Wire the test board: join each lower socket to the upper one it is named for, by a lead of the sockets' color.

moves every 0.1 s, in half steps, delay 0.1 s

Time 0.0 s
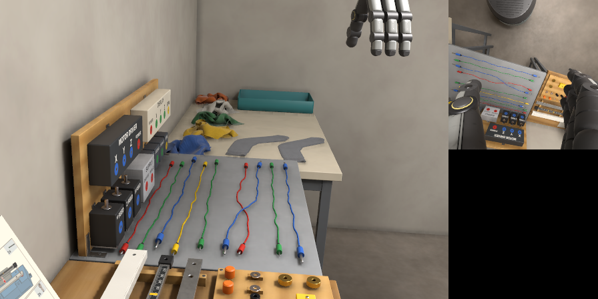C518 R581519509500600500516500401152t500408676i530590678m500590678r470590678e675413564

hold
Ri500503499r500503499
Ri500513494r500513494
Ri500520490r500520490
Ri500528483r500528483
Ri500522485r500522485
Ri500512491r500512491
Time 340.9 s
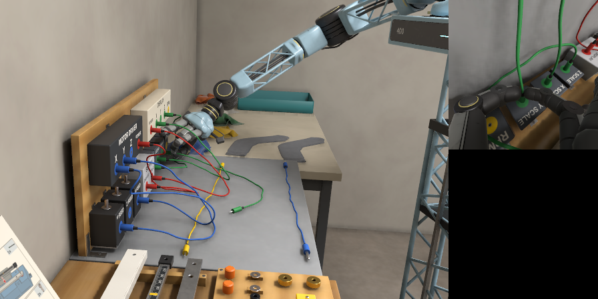C518 R463624615441566453493438422003t500485658i530624657m500511660r470622660e600518673

R482498504i500492506r500493506
R479498505t500522485i500492506r500492506
R478498503i500492506r500492505
R482496504i500492505m500466473r500492505
Ri500492505r500494504
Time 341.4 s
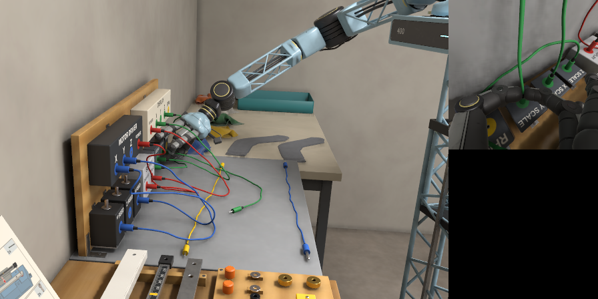C518 R462625615441566453493438422000t500487656i530613666m500510659r470611668e598519672

Ri500492505r500492504
Ri500492505r500494503
Ri500492504
R480496504i500493503r500495502
R479494505
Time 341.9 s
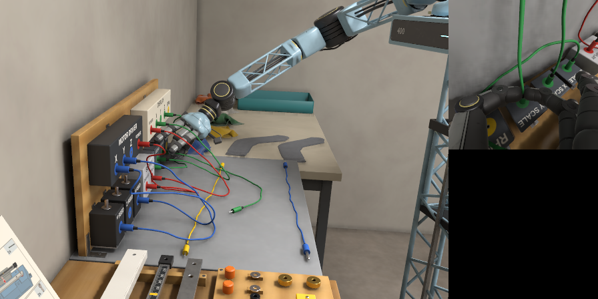C518 R462625615441566453493438422000t500487656i530601674m500510659r470601674e598519672

R477494505i500497502r500495502
hold
hold
R490496502t500519488i500502499m500469477r500502499
R500496500500500500500t500508494i500514492m500484489r500513493
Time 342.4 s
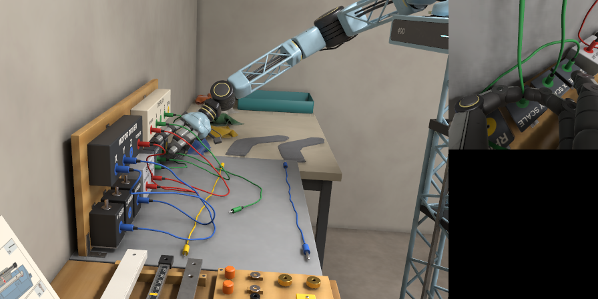C518 R462625615441566453493438422000t500487656i530595676m500510659r470595676e598519672

R502498498t500494501i500519489m500505499r500525484
Rt500489502i500524484m500513501r500521487
Rt500489503i500516489m500514502r500515490
Rt500491501i500511491m500511502r500508494
R500500500t500496500m500504501r500505496
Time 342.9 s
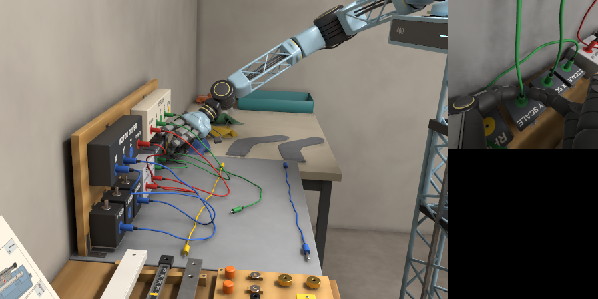C518 R462624615441566453493438422021t500477658i530622660m500521660r470621660e598518672

R502498502t500499499m500500501
R513492505t500501500m500499500
R526484508r500502498
R539478510500498500500r500502498
R545474510502494500500e538480524
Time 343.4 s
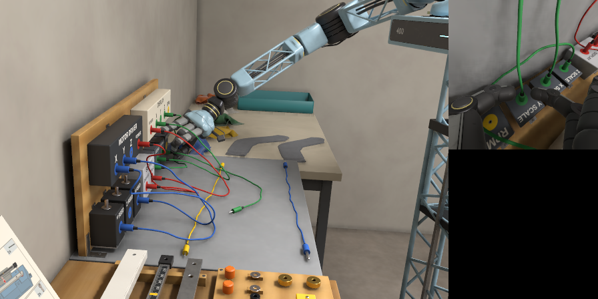C518 R465622616441566454493438422024t500475658i530623659m500523660r470624658e600516674

R553474507504490499500
R558474503504488499500
R559474499503486497500
R560480493505482497500
R557490487505474497500
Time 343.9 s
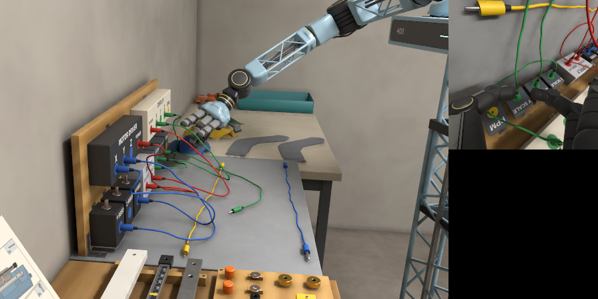C518 R480616617446568450500441419024t500476658i530623659m500522660r470623659e611508680

R552500478503468497500
R543508472502466500500
R538514469502464500500
R534516468502464498500
R532516470502466498500
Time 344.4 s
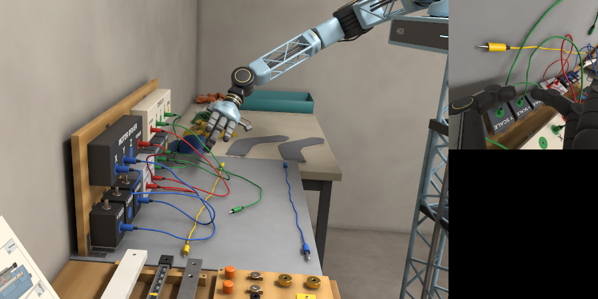C518 R493617610463571440524444420024t500476658i530623659m500522660r470623659e617512681

R518510482500480498500
R506504492500492498500
hold
R500500500500500500500
R502502500
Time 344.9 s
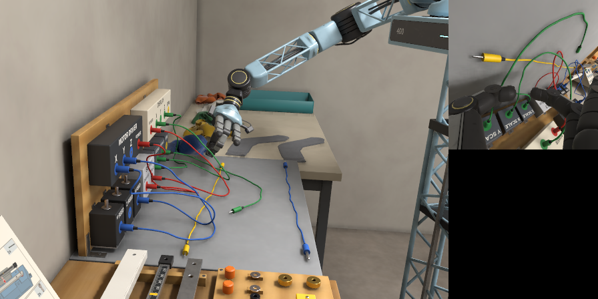C518 R497619607472571436533444424024t500476658i530623659m500522660r470623659e615515680

R508516498
R514532497
R514536497e511528493
R514532499
R526522496
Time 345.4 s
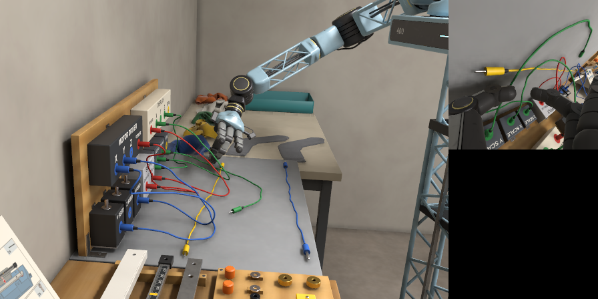C518 R499625607472571435533444424024t500476658i530623659m500522660r470623659e616519679

R539510493500498500500
R549502489500496500500
R551500489
R553500488500496500500
R555500488e540494512
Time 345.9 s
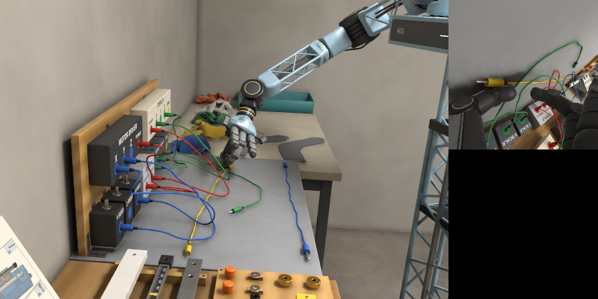C518 R511627604473571435534444425023t500476658i530623659m500522660r470623659e623519681

R553502490500496498500e537496510
R553500488500496498500e535494509
R551500489
R553500488500496500500
R555502490
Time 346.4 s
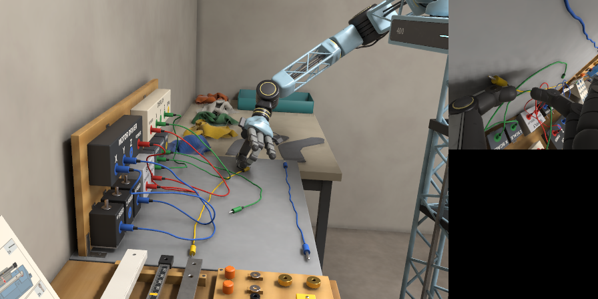C518 R525627602474571435537444425022t500477657i530623659m500522660r470623659e633516684

R549500489498496498500t500498502
R529484493t500497502
R506466490500498500500
R497456468511492502500e459440509
R499456441519486502500t500500499
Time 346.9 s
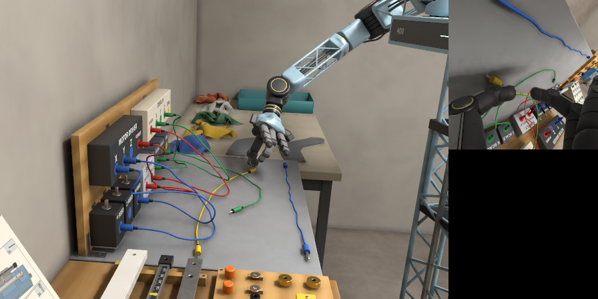C518 R533622599476572435539445426024t500475658i530623659m500522660r470623659e638511686

R502464426521486503500e403406499
R504472427522486505500e401416488
R506474429522486505500e388408476
R503478432519486504500e381410465
R499484431517488504500e390434457
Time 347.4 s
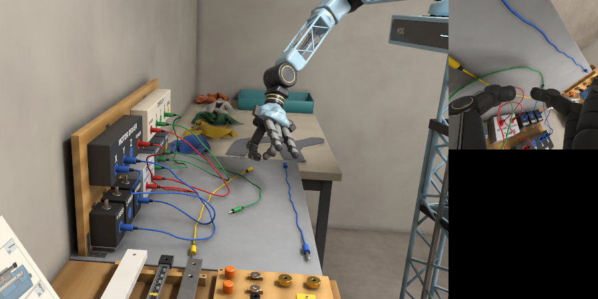C518 R533614581480583448551463422024t500476658i530623659m500522660r470623659e613487684

R499488431519488504500e416472464
R495492421520488506500e434522470
R483498414522488507500e434550464
R470508412522490507500e424558454
R466514413520492506500e417558443
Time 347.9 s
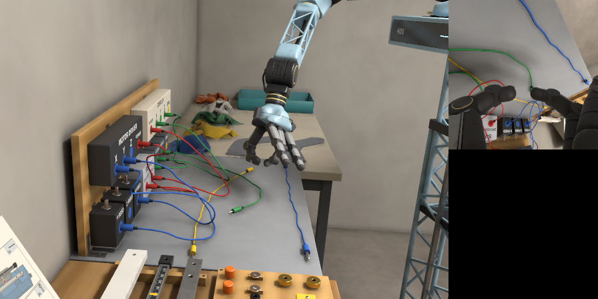C518 R531612561481590462561481423024t500476657i530623659m500522660r470623659e590484674

R465520416518492506500
R465522420516494507500
R467520425516494507500
R471518435513494505500e433532431
R482510457509496504500
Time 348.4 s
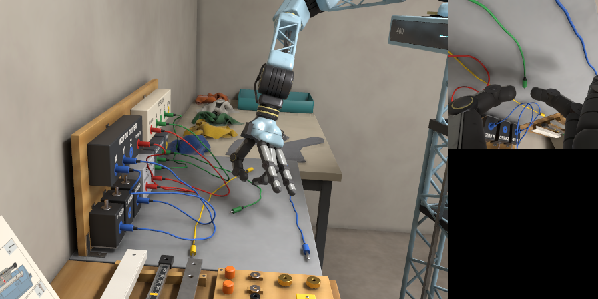C518 R521617540478594475567496426024t500476657i530623659m500522660r470623659e567495657

hold
hold
hold
R492526492
R484550483
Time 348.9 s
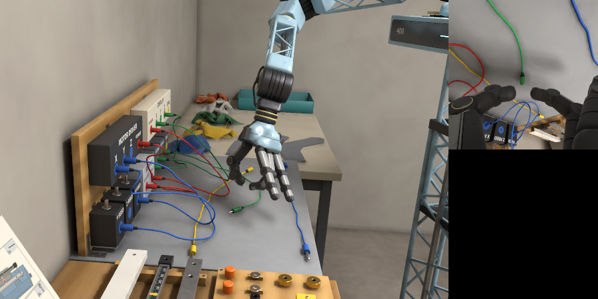C518 R519619537477594477568499426024t500476657i530623659m500522660r470623659e562498651

R483558481500498500500e488546474
R487552487e494540481
R494542493e497532486
R498532498e501524494
R500520500e502514498
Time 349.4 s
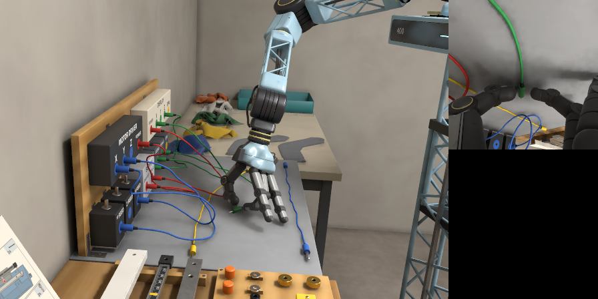C518 R516632533477595477568499427024t500476657i530623659m500522660r470623659e559507645

Ri500502498e502506500
Ri500502499
Rt500500501
Ri500502498
R499502496i500498501
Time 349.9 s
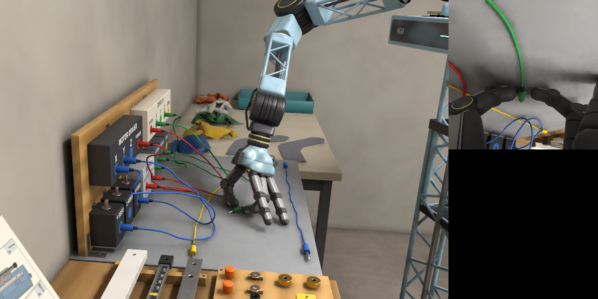C518 R516634533477595476568498427023t500476657i530626655m500522660r470623659e560509645

R496502491i500497502
Ri500497503
Ri500499501
Rt500499502
Ri500497503
Rt500500501m500498500r500502498
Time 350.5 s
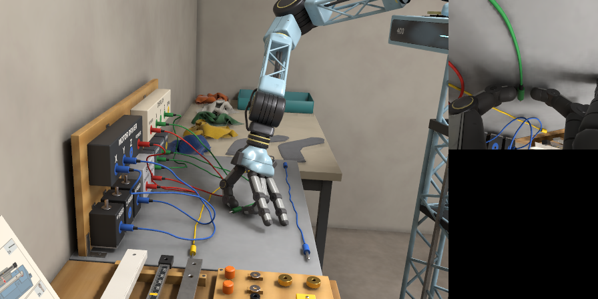C518 R516633532477595477568498427023t500477657i530626655m500522660r470623659e559509644

R500506498t500504501i500498502m500495500
R500510498
Rm500495500
R502510498500500500500t500502501i500498502m500495500
Rt500502501m500495500
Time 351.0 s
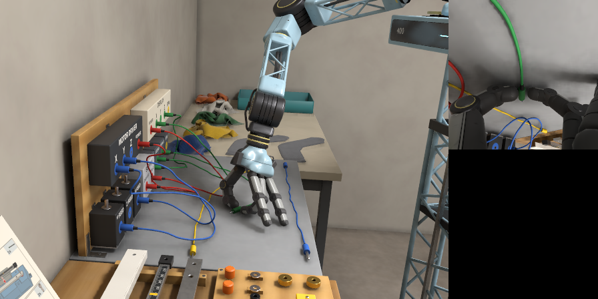C518 R515634532477595477568498427014t500480657i530627655m500517660r470622660e559509644

Rt500502501m500495500
R502508498t500503501m500496500
Rt500500501m500501500
Rt500506497i500496504m500488493r500501499
R502506500t500515492i500493506m500475483r500497502
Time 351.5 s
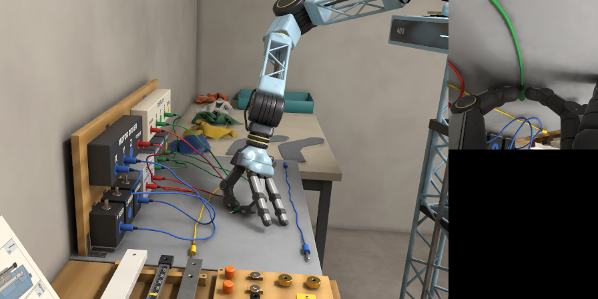C518 R515634532478595477568498427008t500481657i530627655m500513659r470622660e558509644

R504490501t500521487i500492507m500467474r500494505
R505472503i500492507r500493506e507490511
R505460503t500523486i500493506m500465473r500494504
R507460505t500520488i500492506m500468476r500494504
R503474503t500517490i500492506m500472480r500492505
